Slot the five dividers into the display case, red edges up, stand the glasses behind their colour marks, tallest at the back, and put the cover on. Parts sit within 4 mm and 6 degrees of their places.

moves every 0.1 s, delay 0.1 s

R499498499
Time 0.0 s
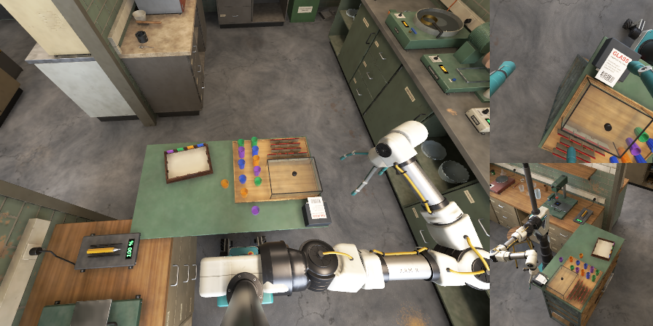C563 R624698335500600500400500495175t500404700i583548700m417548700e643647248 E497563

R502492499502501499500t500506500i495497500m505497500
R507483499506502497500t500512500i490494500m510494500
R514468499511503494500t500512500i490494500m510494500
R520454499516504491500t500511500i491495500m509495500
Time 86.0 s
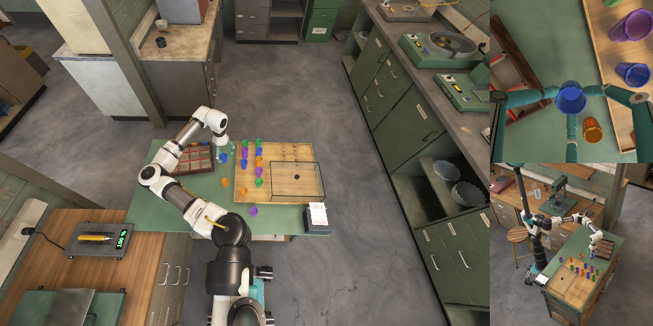C559 R468735407500600499566499425038t500475699i521513699m477514699e414671336 E412558

R451498546i480485493m520487493
R450498546
R452499545
R455500542
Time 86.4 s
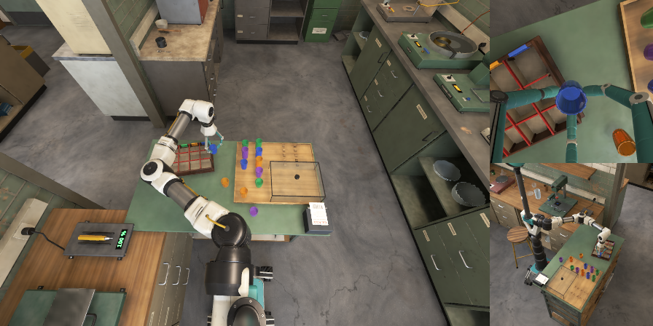C559 R452735422501600499566499425038t500475699i521513699m477514699e417669340 E412558

R463504534
R474509524
R485510513
R493507505
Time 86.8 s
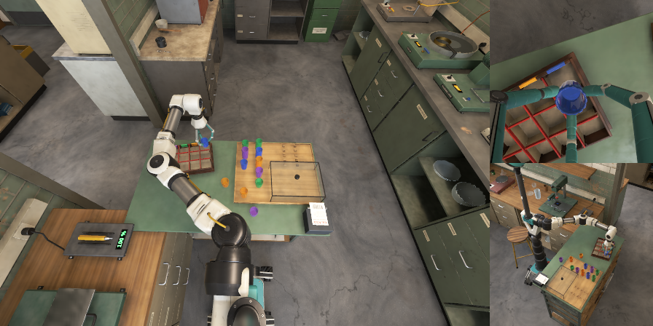C559 R439736435501600499566499425038t500475699i521513699m477513699e422667346 E412558

hold
hold
hold
hold
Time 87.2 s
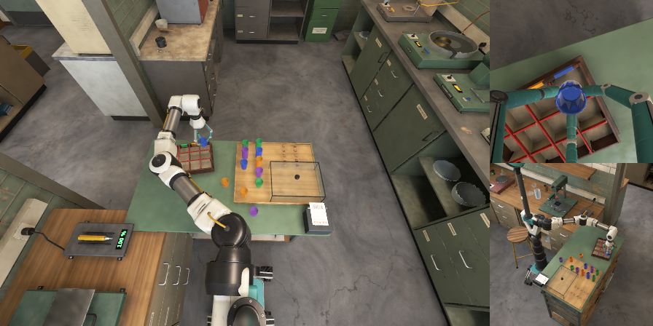C559 R437739436500600500566500425038t500475699i521513699m477513699e423668346 E412558

R502505498t500513496i485488494m516489494
R502513498t500510497i488489495m513491495
R502520497t500509498i490491497m511492497
R502523498t500508498i491493497m509494497
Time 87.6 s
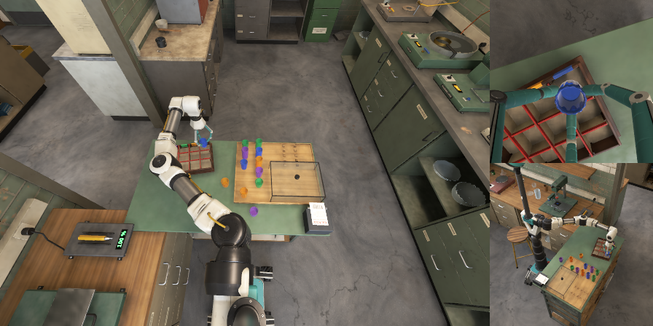C559 R437741436500600500566500425039t500473699i522512699m477513699e423669346 E412558

R502521498i491494498m507495498
R501518498t500507499i492494498
R502512498i493494498m506495498
R501506499t500506499
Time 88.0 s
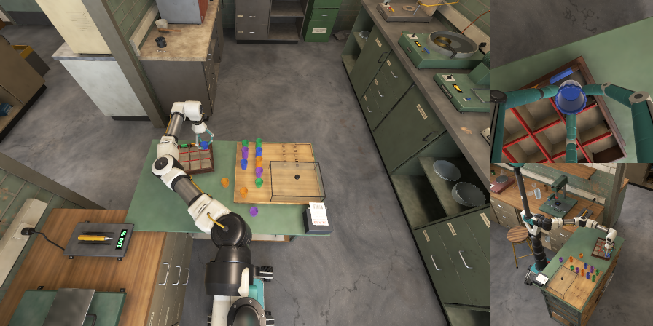C559 R437748436500600500566500425040t500473699i522512700m477513699e424673346 E412558

R501502499i493495498
Rm506495498
Ri494495498m505495499
hold
hold
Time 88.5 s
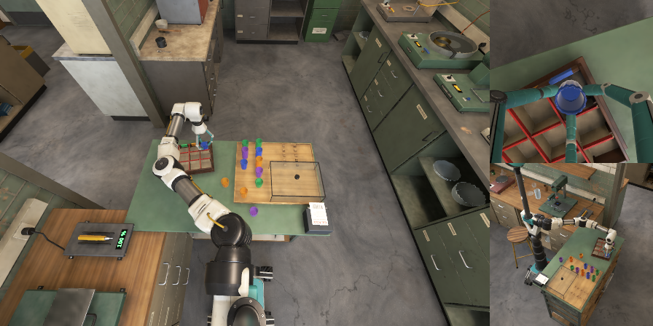C559 R437750437500600500566500425040t500473699i522512699m476513699e424674346 E412558

R501499498t500503499i497497499m503498499
R501498498t500499500i500500501m501500500
R501497498i501500500m499500500
R501495499t500499500i501501500m498501500
R501490499t500498500i502501500m498501500
R502482497t500497500i502501500m498501500
R506473490t500495500i506504500m496502500e496487499
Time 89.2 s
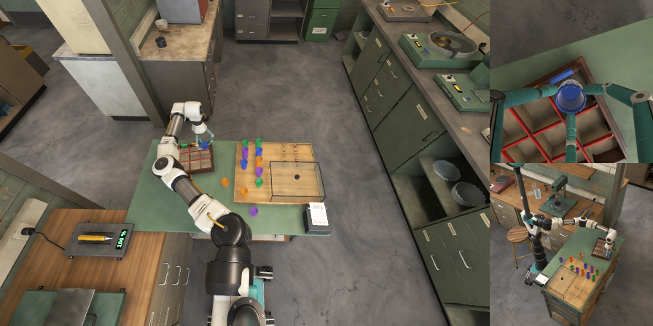C559 R437748436500600500566500425045t500470699i524513700m474514699e424673346 E412558

R512468480m497502500
R520470465m497502500
R527476452
R532485443
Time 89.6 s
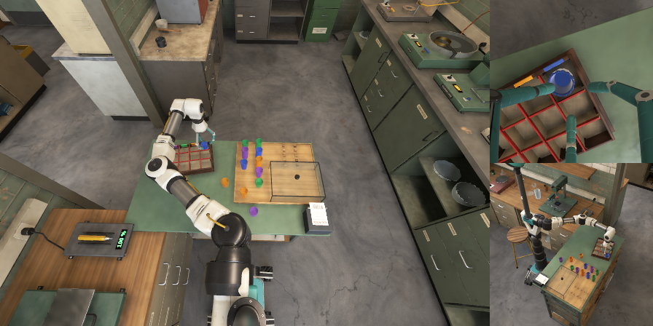C559 R441739430500600500566501425055t500466699i530517700m471516699e420669342 E412558

R534491439
R535496438
R536498438
R536499438
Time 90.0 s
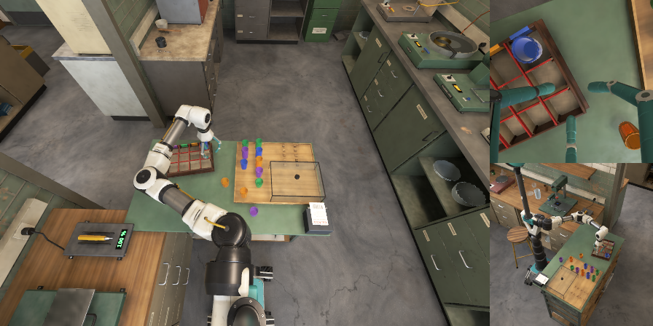C559 R452736411499600501566501425056t500466699i530517700m470517699e412671331 E412558

R536499438
R536500438e491506480
R535502439
R533507443
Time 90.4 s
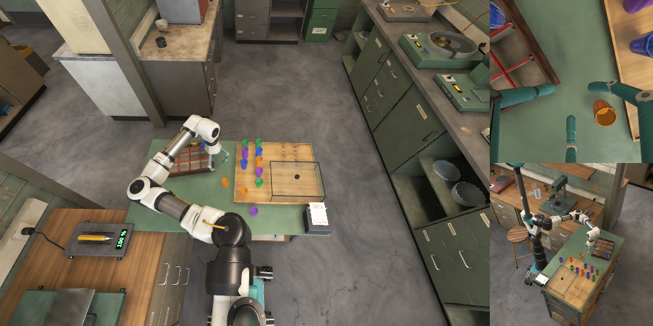C559 R463737392499600501566501425056t500466699i530517700m470517699e407674322 E412558

R530512448
R523517461
R515519474
R508514486
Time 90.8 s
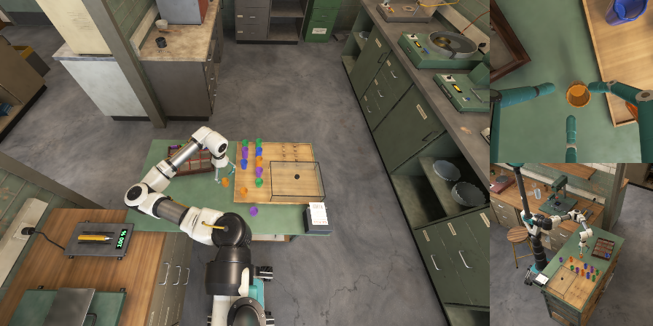C559 R471741376500600501566501425056t500466699i530517700m470517699e405676317 E412558

hold
hold
hold
hold
R501507499
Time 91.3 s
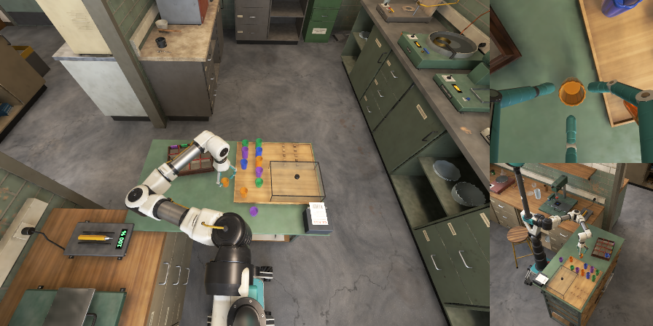C559 R473744374500600500566500425056t500466699i530517700m470517699e405678316 E412558

R501514498
R501519497
R502518498t500503500i497498499m502499500
R501513498t500505500i495497499m504498500
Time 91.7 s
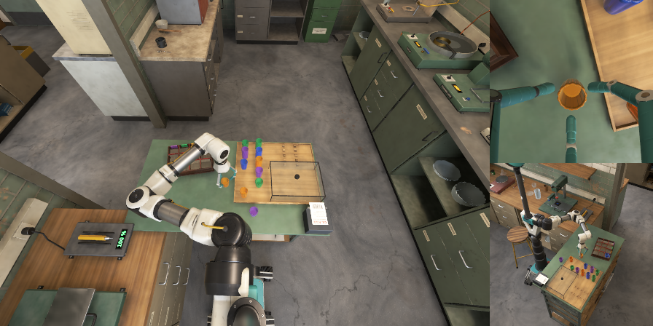C559 R473748374500600500566500425056t500466699i530517700m470517699e405680315 E412558

R501508499m504498500
Rt500505500i496498500m504498500
Rt500505500i496498500m504498500
Rt500505500m504498500
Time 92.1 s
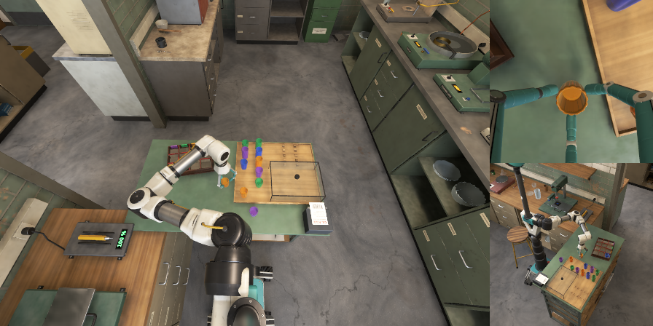C559 R473751374500600500566500425044t500472699i524514699m475514699e405682315 E412558

Rt500499500i500500501m504498500
Rt500504499i495497499m505497499
Rt500510497i486492496m512493496
R501493499t500517495i479488493m520489493
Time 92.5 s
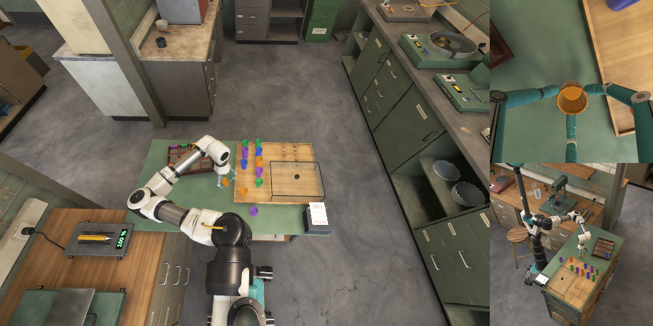C559 R473751374500600500566500425041t500474699i524514700m477513699e405682315 E412558

R501482499t500516495i479488493m521489493
R497468503500498500500
R490456512500495500500i479487492
R479453524500491500500
